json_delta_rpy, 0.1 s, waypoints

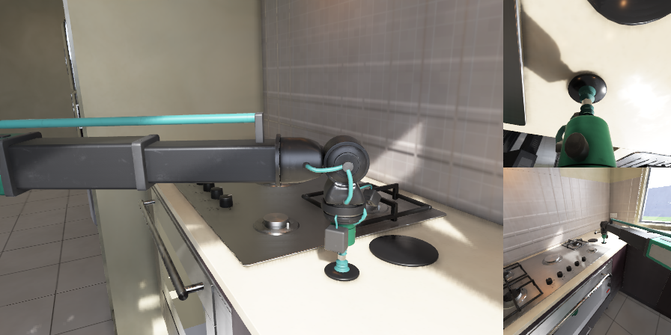R 262 -851 3, 0 0 -100, -18 -98 0, 0. Camera -312 -927 336, 90 36 -25, 36 -93 -4

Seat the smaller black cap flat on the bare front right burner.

{"arm": {"position": {"x": 2.5, "y": 2.6, "z": 21.9}}}
